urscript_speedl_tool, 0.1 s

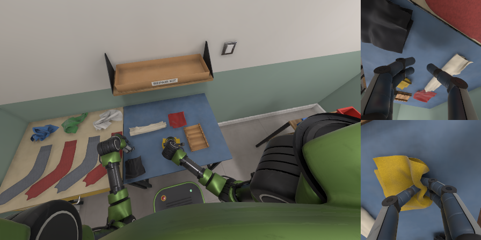R -59 883 302, -1 100 5, 10 5 -99, 0, tips 0 -8 145, 12 6 147, -12 7 147. L -323 799 298, 21 97 13, -55 0 84, 24, tips 0 21 146, 12 -20 146, -12 -20 146. Base. Camera 1690, 0 85 53, 100 0 0

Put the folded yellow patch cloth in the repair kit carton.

speedl(in_tool([-0.009, -0.006, -0.059, 0.04, -0.02, 0.00]), a=5) # right
rq_move(255) # right
set_thumb([0.000, 0.000, 0.000]) # right
set_index([0.000, 0.000, 0.000]) # right
set_middle([0.000, 0.000, 0.000]) # right
speedl(in_tool([0.000, 0.000, 0.000, 0.00, 0.00, 0.00]), a=5) # left
rq_move(206) # left
set_thumb([0.000, 0.000, 0.000]) # left
set_index([0.000, 0.000, 0.000]) # left
set_middle([0.000, 0.000, 0.000]) # left
set_base([0.000, 0.000, 0.00])
